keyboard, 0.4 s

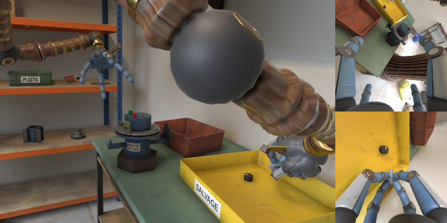R 360 328 758, -6 64 77, 68 -54 50, 17, tips 0 -19 177, 17 1 178, 2 17 177, -16 -2 178. L -267 134 1191, 35 65 -68, 30 -76 -57, 195, tips 0 110 179, 110 0 179, 0 -110 179, -110 0 179. Base. Camera 401, 1 22 98, 100 -4 0

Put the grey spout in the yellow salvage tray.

R> d3 f25 x15 middle -1 0 -1
